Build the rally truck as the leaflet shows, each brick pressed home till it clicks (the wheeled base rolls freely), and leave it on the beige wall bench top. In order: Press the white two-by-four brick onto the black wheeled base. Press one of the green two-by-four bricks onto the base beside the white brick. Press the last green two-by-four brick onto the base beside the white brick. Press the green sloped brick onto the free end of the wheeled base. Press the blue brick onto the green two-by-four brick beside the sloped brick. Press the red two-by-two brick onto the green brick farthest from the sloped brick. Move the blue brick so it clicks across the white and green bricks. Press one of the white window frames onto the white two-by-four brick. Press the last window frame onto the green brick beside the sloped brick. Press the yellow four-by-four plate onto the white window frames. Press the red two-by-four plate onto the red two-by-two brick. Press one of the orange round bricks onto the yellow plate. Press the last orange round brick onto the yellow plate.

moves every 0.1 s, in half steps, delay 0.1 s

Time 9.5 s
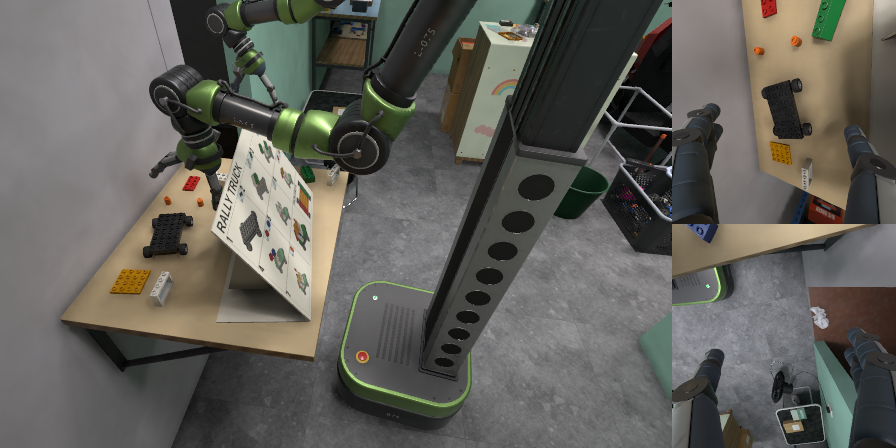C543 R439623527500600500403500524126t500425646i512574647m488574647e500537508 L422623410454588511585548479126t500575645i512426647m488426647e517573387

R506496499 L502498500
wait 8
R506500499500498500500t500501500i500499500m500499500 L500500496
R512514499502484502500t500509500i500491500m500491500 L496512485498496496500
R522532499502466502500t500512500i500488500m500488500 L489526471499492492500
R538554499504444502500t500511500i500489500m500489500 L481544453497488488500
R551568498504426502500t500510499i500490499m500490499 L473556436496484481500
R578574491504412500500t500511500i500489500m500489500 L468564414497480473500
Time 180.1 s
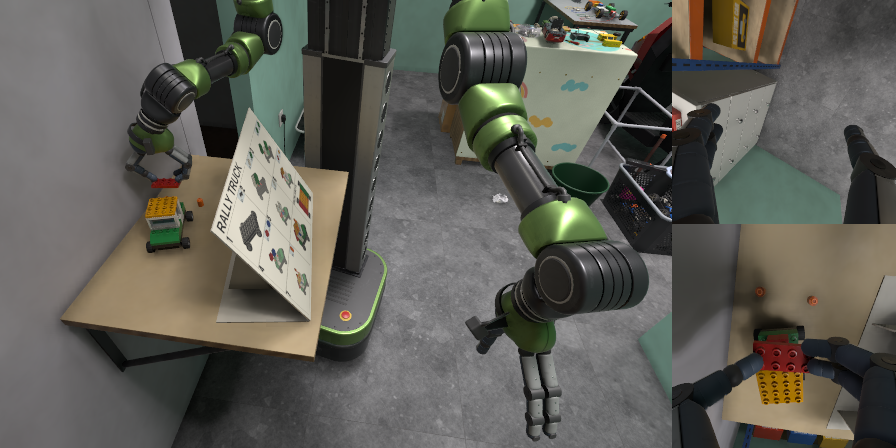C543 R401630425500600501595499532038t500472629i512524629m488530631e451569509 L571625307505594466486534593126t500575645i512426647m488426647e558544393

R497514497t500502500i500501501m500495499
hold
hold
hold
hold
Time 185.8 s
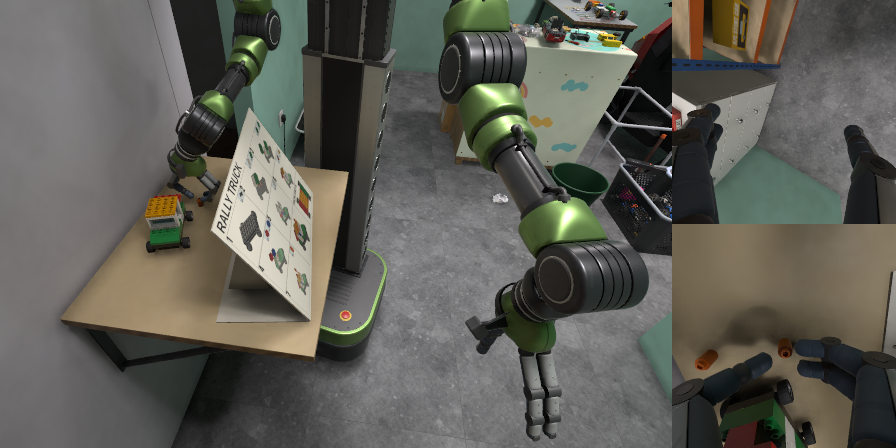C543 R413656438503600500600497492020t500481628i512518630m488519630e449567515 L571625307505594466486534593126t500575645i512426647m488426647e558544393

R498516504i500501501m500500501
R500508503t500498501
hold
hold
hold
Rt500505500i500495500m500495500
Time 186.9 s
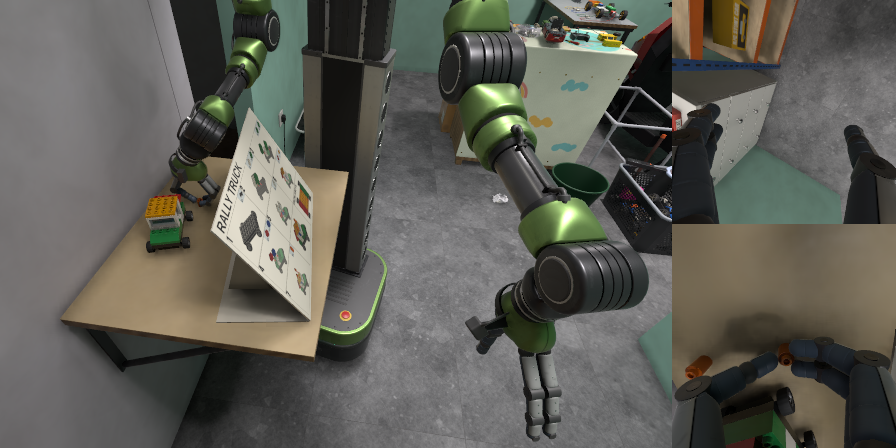C543 R413658438503600500600497492008t500487630i512512631m488512631e449568514 L571625307505594466486534593126t500575645i512426647m488426647e558544393

Rt500499500i500500499m500495500
Rt500502498i500498498m500499499
Rt500504497i500497498m500498498
Rt500504498i500498499m500500499
Rt500503499
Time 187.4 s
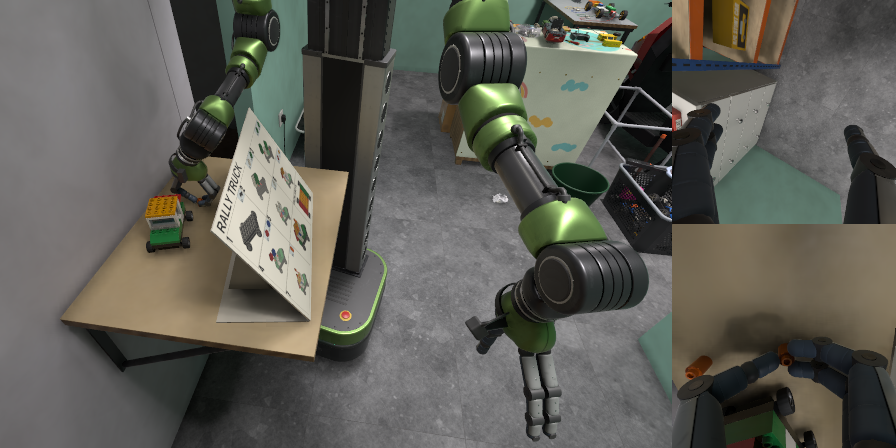C543 R413658439503600500600497492006t500488629i512512631m488511631e449568514 L571625307505594466486534593126t500575645i512426647m488426647e558544393

Rm500499499
Rt500502499
hold
hold
R498498501
R498494501
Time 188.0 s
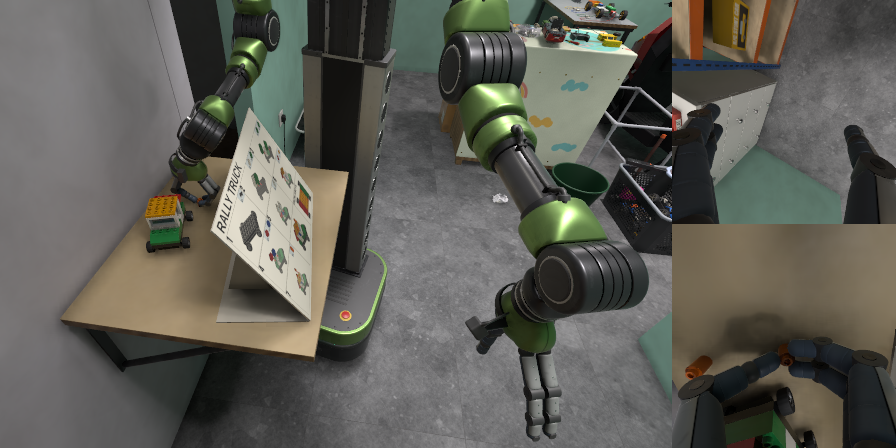C543 R413658439503600500600497492007t500488629i512512631m488511630e449568514 L571625307505594466486534593126t500575645i512426647m488426647e558544393

R498484501
R500472503
R500454503
R499436498500502500500
R496416488498508501500
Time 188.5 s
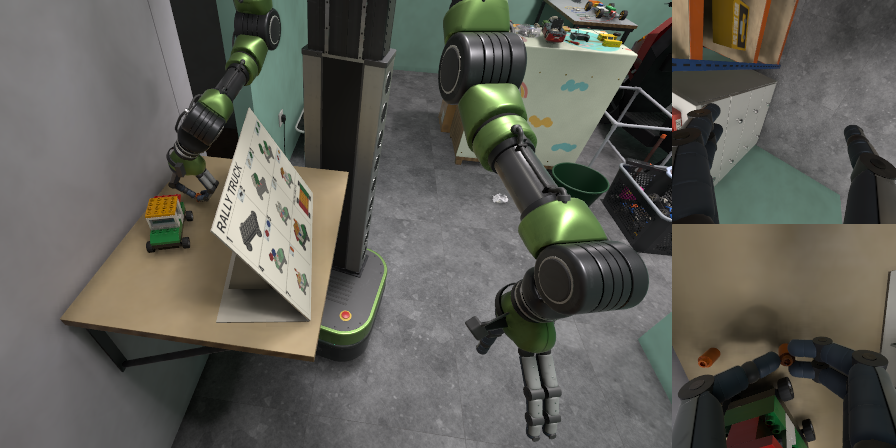C543 R412651438502600500600498492007t500488629i512512631m488511630e450567516 L571625307505594466486534593126t500575645i512426647m488426647e558544393

R491400476498514501500
R482394453500526503500
R473396429501536502500i500497499m500498499
R461420403501542502500t500503499
R451448388502542499500
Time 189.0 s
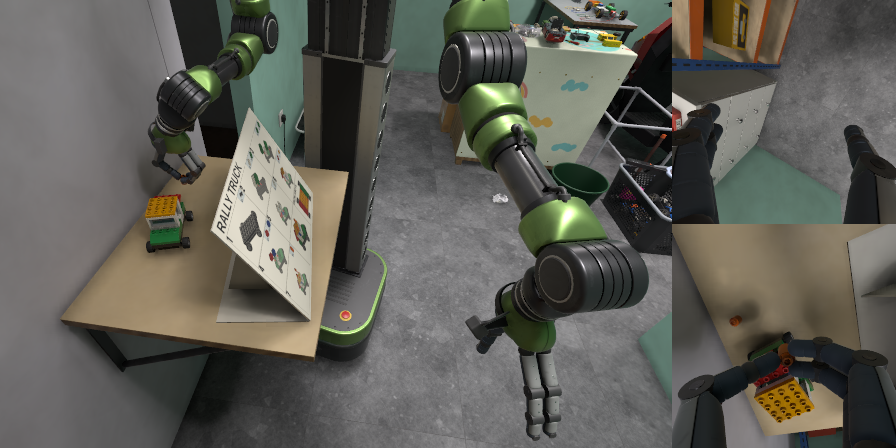C543 R408630427501600499596499472006t500488629i512512631m488511630e447569506 L571625307505594466486534593126t500575645i512426647m488426647e558544393

R450474386501540494500
R455490393499536493500t500502499
R464504414498530491500
R473514435498522491500
R485520463
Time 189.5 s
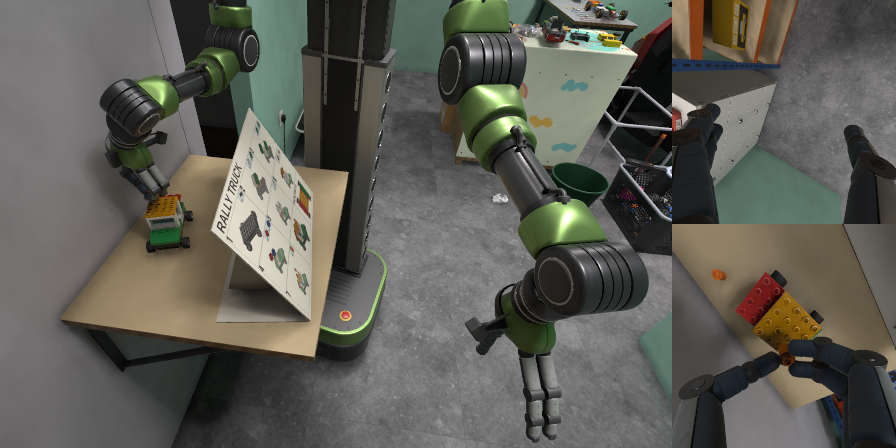C543 R399628405506600498586494449006t500488629i512512631m488511630e439569479 L571626307505594466486534593126t500575645i512426647m488426647e558545393

R493522485499506498500
R499516498
hold
hold
hold
R498504501502500499500
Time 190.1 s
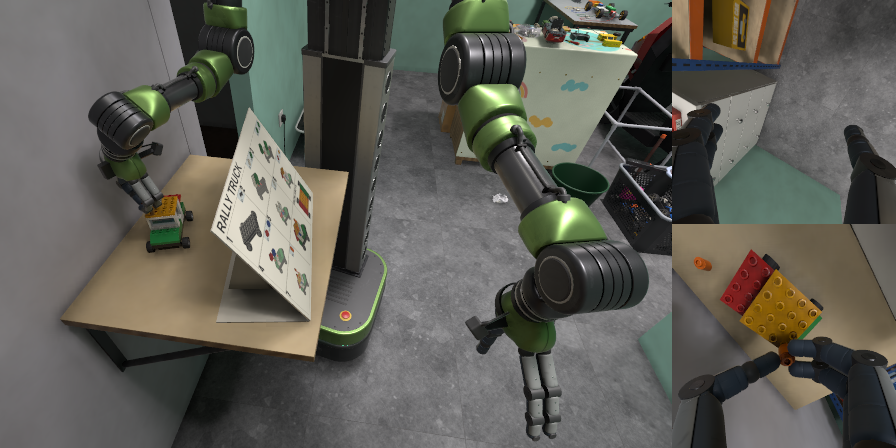C543 R399631402506600498584494446006t500488629i512512631m488511630e438569476 L571625307505594466486534593126t500575645i512426647m488426647e558545393

R498508501503500497500
R497510503
R498510504
R500508503
R500508503
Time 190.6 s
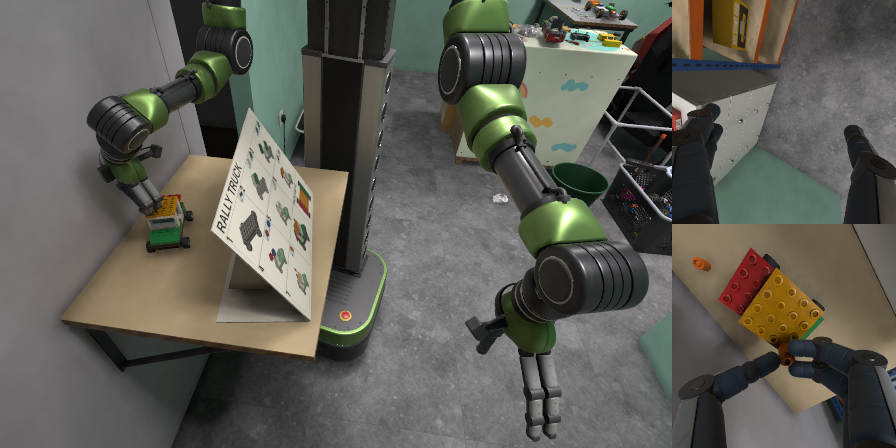C543 R398633402507600499584493446006t500488629i512512631m488511630e437568475 L571625307505594466486534593126t500575645i512426647m488426647e558545393

R501510504
R501512504
R501510504
hold
hold
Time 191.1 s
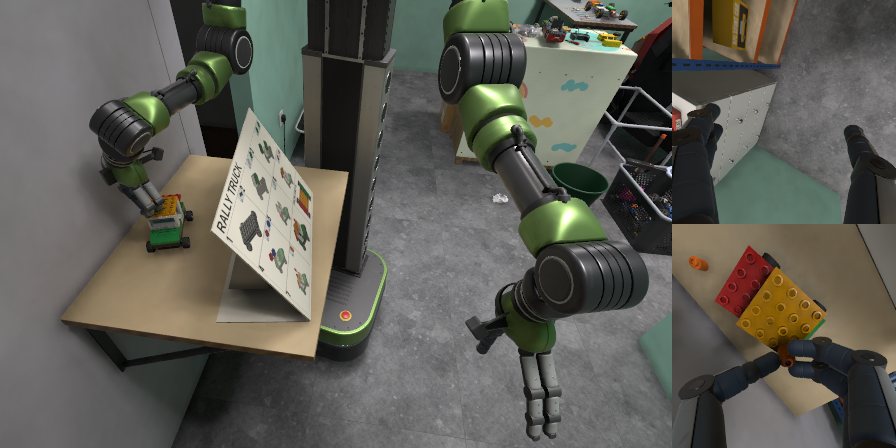C543 R398634402507600499584493446006t500488629i512512631m488511630e437568475 L571625307505594466486534593126t500575645i512426647m488426647e558545393

Rt500502499i500497498
hold
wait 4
R500506503t500504499i500496498m500497499
Rt500505498i500495498m500496499
R501508504
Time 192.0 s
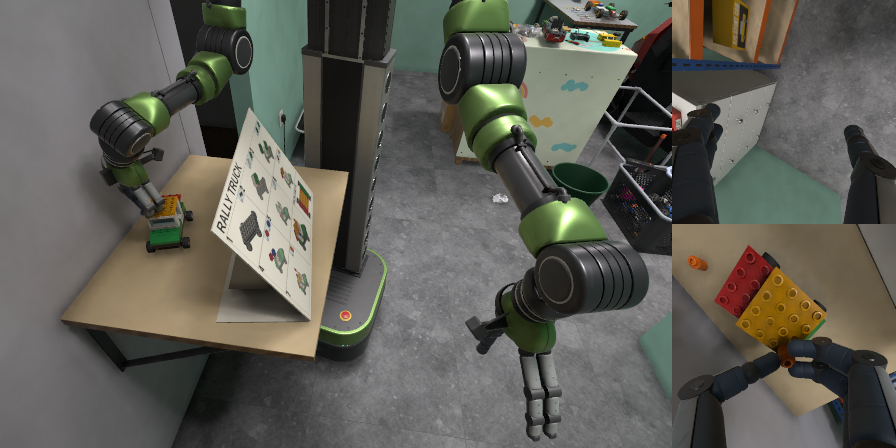C543 R399635402507600499584493446006t500489628i512512630m488511630e437568475 L571625307505594466486534593126t500575645i512426647m488426647e558544393

R501510504
Rm500496498
hold
hold
hold
hold
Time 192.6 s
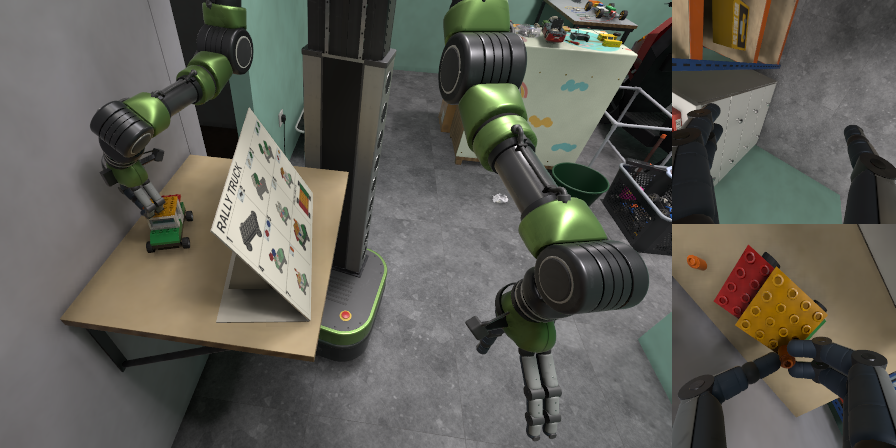C543 R399635402507600499584493446005t500489628i512512630m488511630e437568475 L571625307505594466486534593126t500575645i512426647m488426647e558544393

hold
hold
hold
R501510504
R501512504
hold
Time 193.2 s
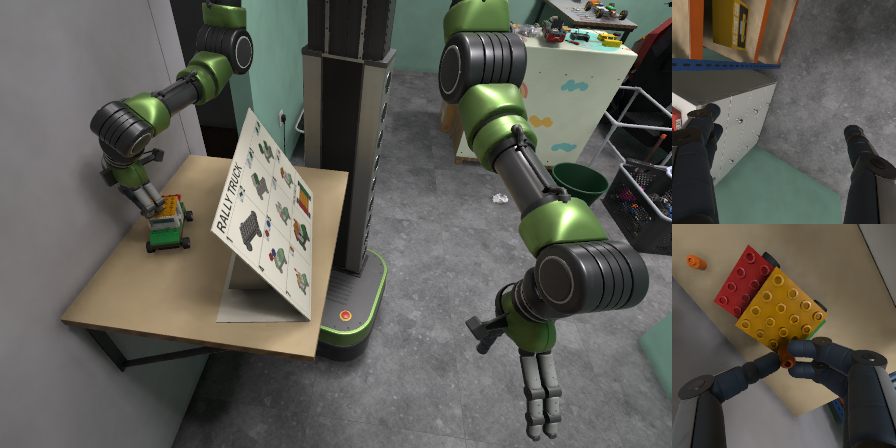C543 R399635402507600499584493446005t500489628i512512630m488511629e437568475 L571625307505594466486534593126t500575645i512426647m488426647e558544393

R501514507
hold
hold
hold
R501512504t500504499
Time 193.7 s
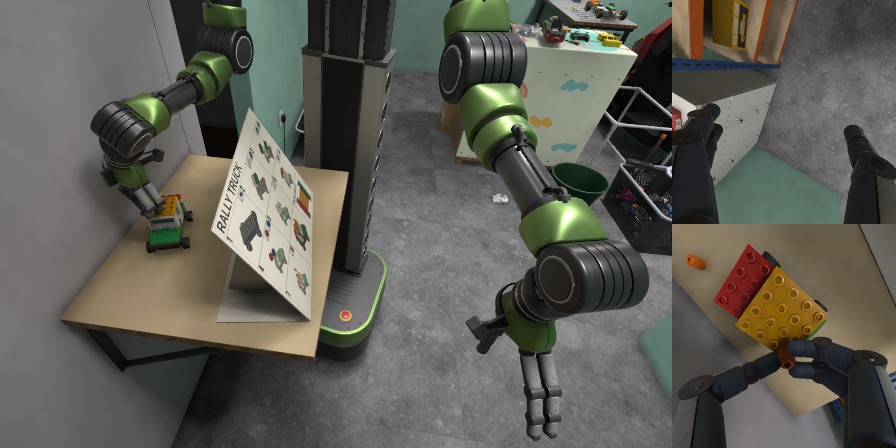C543 R398635402507600499584493446005t500489628i512512630m488511629e437568475 L571625307505594466486534593126t500575645i512426647m488426647e558544393

R501506504t500502500i500497499m500498500
R500498503t500499500i500500501m500500501
Rt500498500i500502500m500502500
R500498503t500497500i500503500m500503500
Rt500497500i500504500m500504500
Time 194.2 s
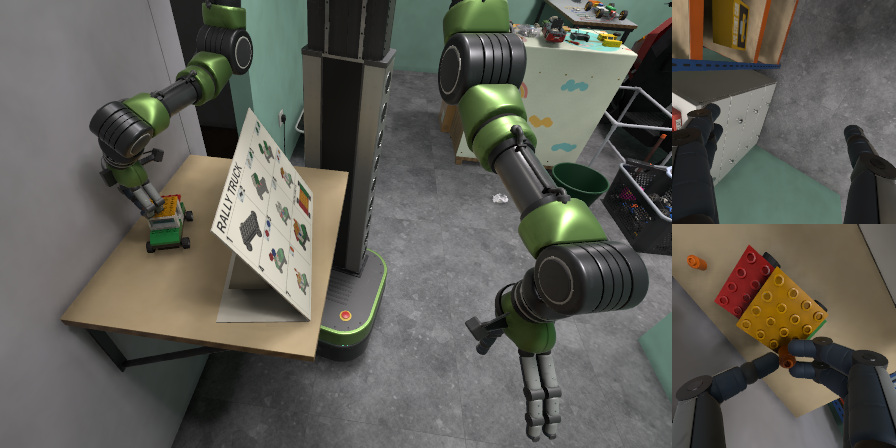C543 R398635402507600499584493446008t500487628i512513631m488512629e437569475 L571625307505594466486534593126t500575645i512426647m488426647e558544393

R500494503i500503500
R500484503t500498500
R499472506500502500500t500496501i500503500m500504501
R499460521500508503500t500496501i500503500
R497456541500518503500
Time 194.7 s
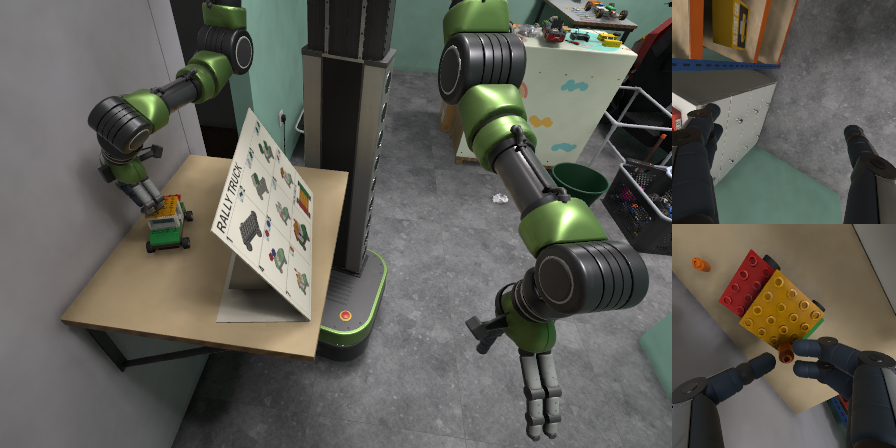C543 R398631403507600499583494445018t500482629i512517631m488517630e438569476 L571625307505594466486534593126t500575645i512426647m488426647e558545393

R498466574498532504500
R496484601497544505500m500501500
R497512623497550505500
R497534633497552505500
R494556633497552505500
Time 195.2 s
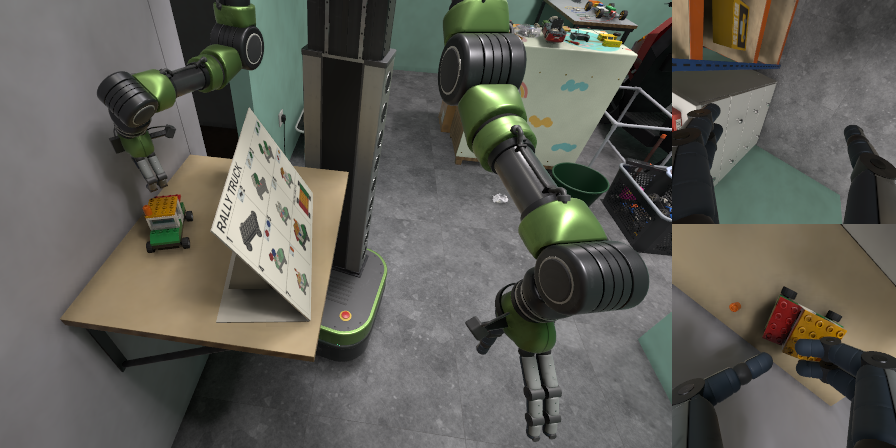C543 R398629424502600495563495423021t500481629i512519631m488519630e443570492 L571625307505594466486534593126t500575645i512426647m488426647e558545393

R491570623495550507500
R479576592488546507500
R470578558482542507500
R465568518482530507500
R468556490485518504500
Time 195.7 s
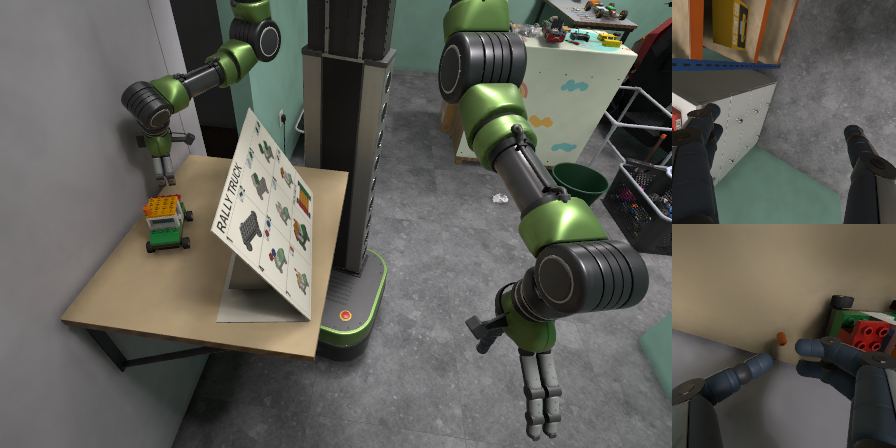C543 R393645442495599486535489407021t500481629i512519631m488519630e450570502 L571625307505594466486534593126t500575645i512426647m488426647e558544393

R478540482490508503500t500499500
R488530489
R496518498
hold
hold
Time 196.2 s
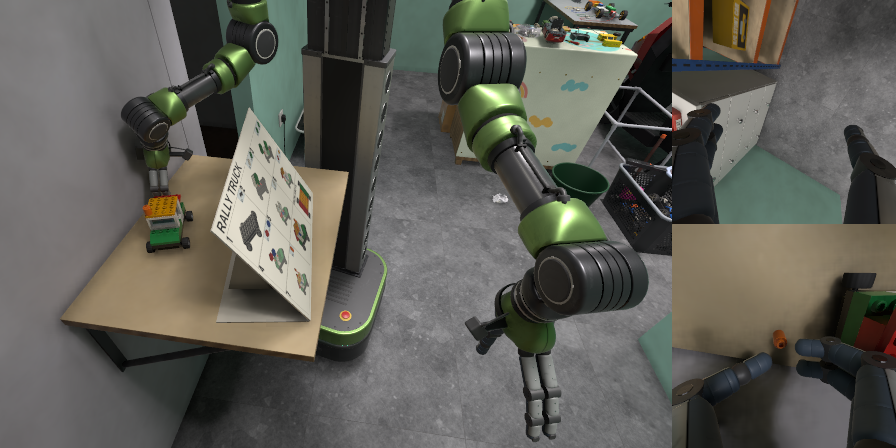C543 R390651439493598482531485406022t500480629i512519631m488519630e449570499 L571625307505594466486534593126t500575645i512426647m488426647e558544393

hold
hold
hold
R501510502
R501520502
R500528503
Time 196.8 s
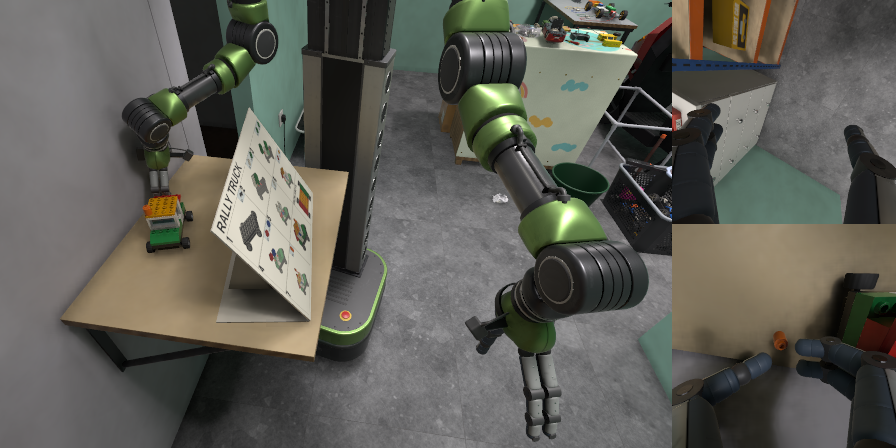C543 R390653439493598482531485406022t500480629i512519631m488519630e448570499 L571625307505594466486534593126t500575645i512426647m488426647e558544393

R500528503
R500526503
R500520503
R500512503
hold
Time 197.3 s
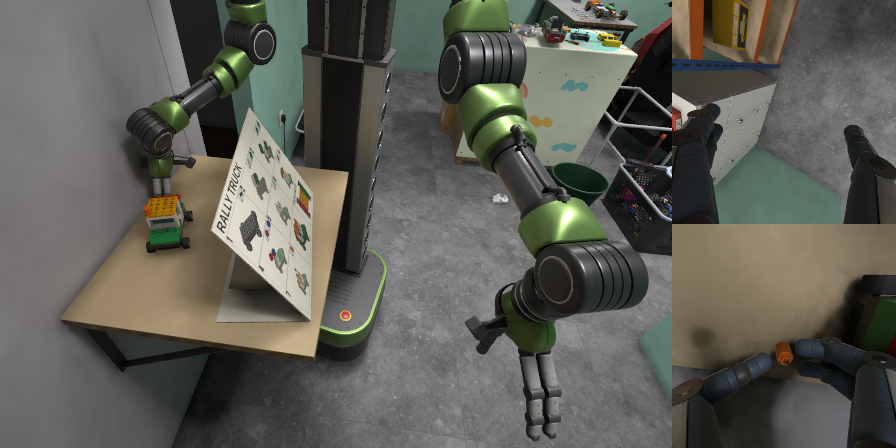C543 R390658439493598482531485406022t500480629i512519631m488519630e447570498 L571625307505594466486534593126t500575645i512426647m488426647e558544393

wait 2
Rt500504500i500495500m500495500
hold
Rt500504500i500495500
Rt500504500i500495500m500495500
Rt500504500i500495500m500495500
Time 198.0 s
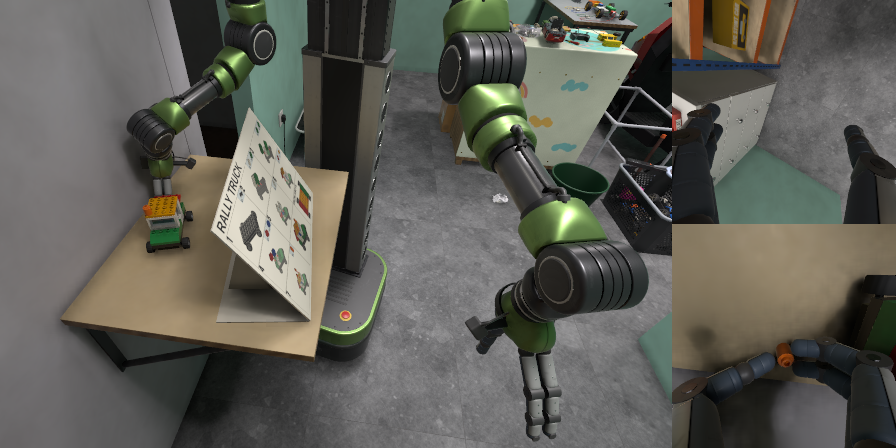C543 R390658439493598482531485406013t500484629i512514631m488514630e447570498 L571625307505594466486534593126t500575645i512426647m488426647e558544393

Rt500504500i500495500m500495500
Rt500500501i500495500m500495500
Rt500501499i500499499m500499499
Rt500503498i500498498m500499499
Rt500504497m500499498
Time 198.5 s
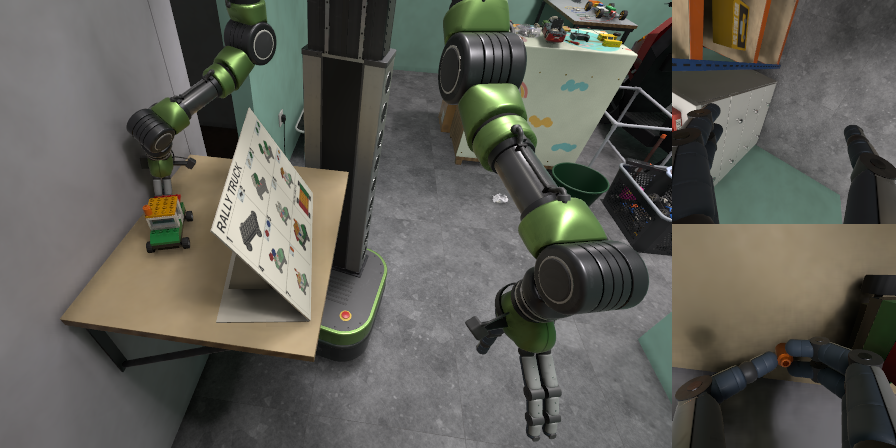C543 R390658439493598482531485406007t500485630i512510631m488510631e447570498 L571625307505594466486534593126t500575645i512426647m488426647e558544393

Rt500505498i500497499m500498499
R498500501i500497499
Rt500503499
Rm500497499
hold
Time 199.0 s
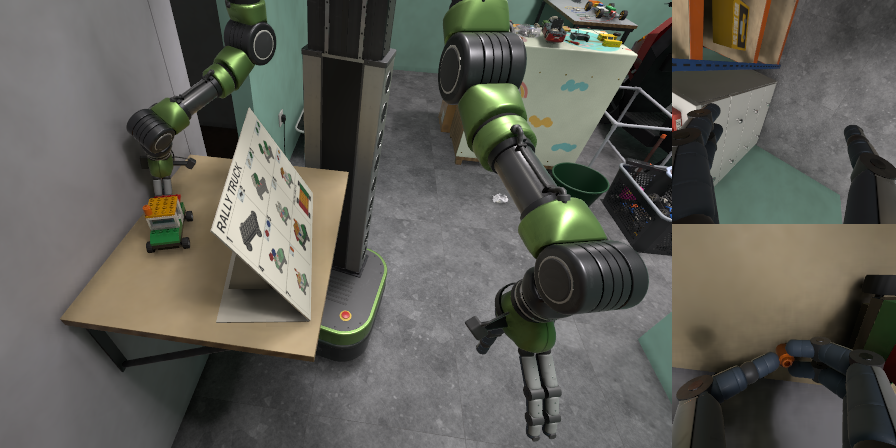C543 R390658439493598482531485406006t500487629i512510631m488511631e447570498 L571625307505594466486534593126t500575645i512426647m488426647e558544393

hold
R500498500
R501494502
R500482503
R503472507503498500500
R514460520507496499500
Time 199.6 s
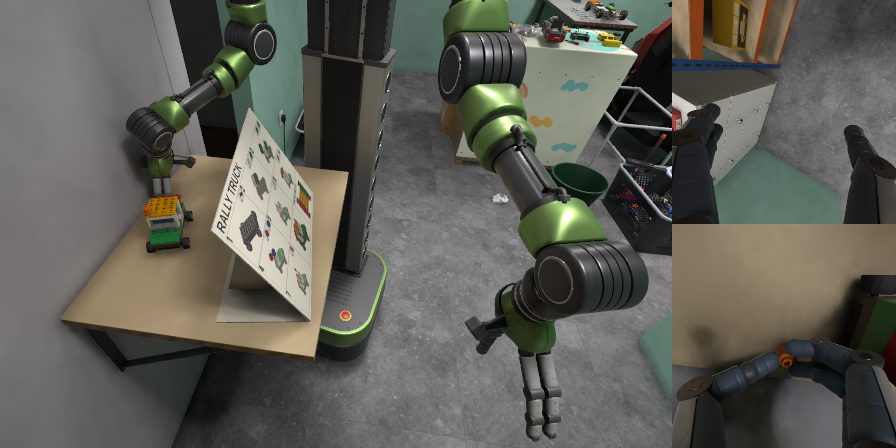C543 R390656439493598482532485406006t500487629i512510631m488511631e448570498 L571625307505594466486534593126t500575645i512426647m488426647e558544393

R527450530512490498500
R538428521517478496500
R542410497521466494500
R536398456518456493500
R532400418513452494500
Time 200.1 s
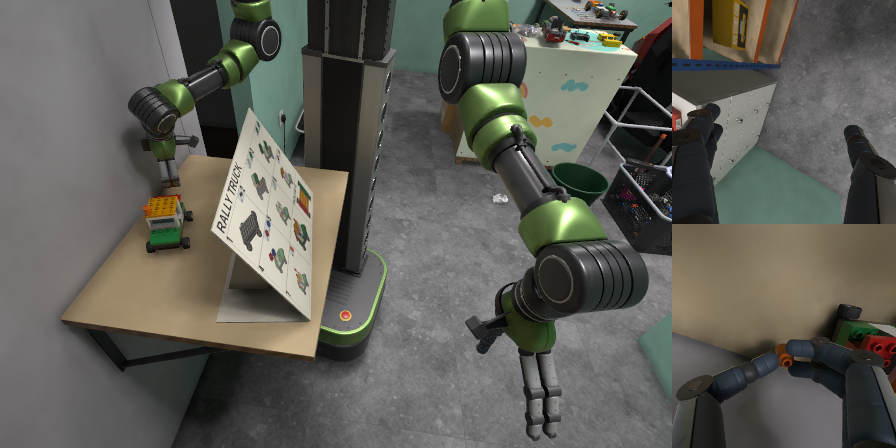C543 R398640440498600493548495412006t500487629i512510631m488510631e449570503 L571625307505594466486534593126t500575645i512426647m488426647e558544393

R532414387503448495500
R538434375493448495500
R542460376485450491500
R543482388481456489500
R540502409481464489500
